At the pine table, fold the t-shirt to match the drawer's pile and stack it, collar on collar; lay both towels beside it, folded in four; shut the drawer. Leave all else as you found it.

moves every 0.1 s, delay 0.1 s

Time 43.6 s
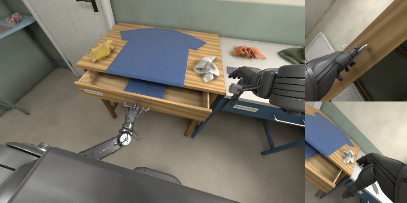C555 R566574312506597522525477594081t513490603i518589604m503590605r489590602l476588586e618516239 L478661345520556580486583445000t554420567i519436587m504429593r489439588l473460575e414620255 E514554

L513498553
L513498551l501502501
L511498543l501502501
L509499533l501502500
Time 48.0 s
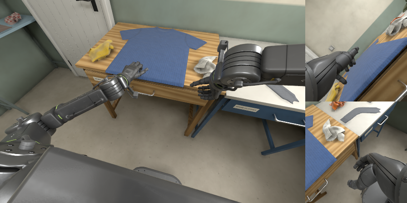C555 R543586323445569546580559507035t513515604i518563605m503563605r490564602l477565592e609522263 L483605361515582555464557426000t554420567i519436587m504429593r489439588l485475573e401597285 E514554

R490506500495518511500 L500496523496502508500
R490506500495518511500 L500496523496503508500
R490506500494518511500 L500497522497503508500
R490506500494518511500 L500497522497503508500
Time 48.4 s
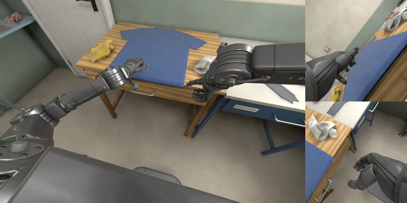C555 R540588324446565554571569488035t513515604i518563605m503563605r490564602l477565592e607524266 L482605369508585551457550425000t554420567i519436587m504429593r489439588l485475573e403593291 E514554

R489506499494518510500 L501497522497503508500
R489507499494518510500 L501496523497502508500
R489507498493518510500 L501496523497502508500
R489507498493518510500e493504509 L500496523497502508500
